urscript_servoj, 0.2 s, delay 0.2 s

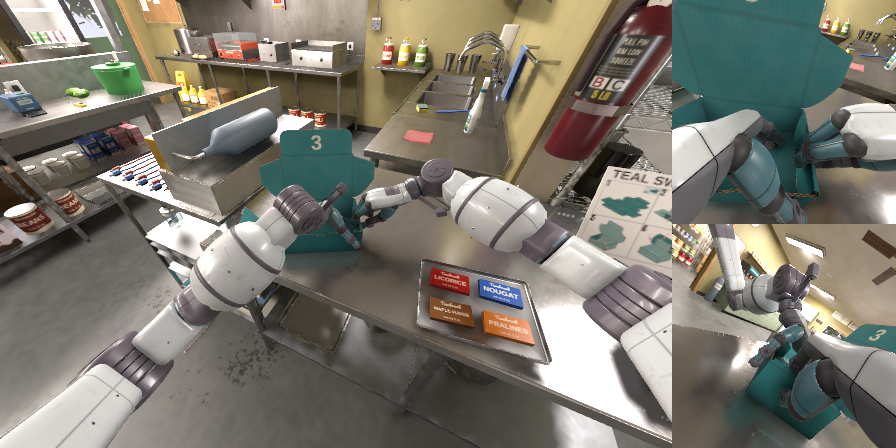R joints 81 40 -60 81 123 -65 -78, 749 -79 53, 4 45 -89, -14 89 44, 0, tips 20 56 148, 23 80 153, 9 56 79. L joints 60 25 -42 111 28 -80 86, 735 -30 42, 6 -60 -80, -92 -34 18, 107, tips 21 7 153, 30 -120 155, 6 -122 154. Torso joints 472. Base. Head 0 42. Camera 201 -2 551, 74 0 -67, 0 -100 0
servoj([1.4086, 0.7013, -1.0396, 1.4217, 2.1457, -1.1336, -1.3641]) # right
rq_move(255) # right
set_thumb([0.020, 0.056, 0.148]) # right
set_index([0.023, 0.080, 0.153]) # right
set_middle([0.009, 0.056, 0.079]) # right
servoj([1.0530, 0.4312, -0.7307, 1.9296, 0.4857, -1.3986, 1.4978]) # left
rq_move(25) # left
set_thumb([0.021, 0.007, 0.153]) # left
set_index([0.030, -0.120, 0.155]) # left
set_middle([0.006, -0.122, 0.154]) # left
set_torso([0.472])
set_base([0.000, 0.000, 0.0000])
set_head([0.0013, 0.7327])

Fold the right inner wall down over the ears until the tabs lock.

servoj([1.5694, 0.6915, -1.2104, 1.5008, 1.8897, -1.1313, -1.1134]) # right
set_thumb([0.024, 0.071, 0.141]) # right
set_index([0.027, 0.058, 0.146]) # right
servoj([1.0531, 0.4268, -0.7295, 1.9163, 0.5022, -1.3973, 1.4938]) # left
rq_move(99) # left
set_thumb([0.022, -0.018, 0.156]) # left
set_index([0.029, -0.108, 0.157]) # left
set_middle([0.005, -0.114, 0.155]) # left
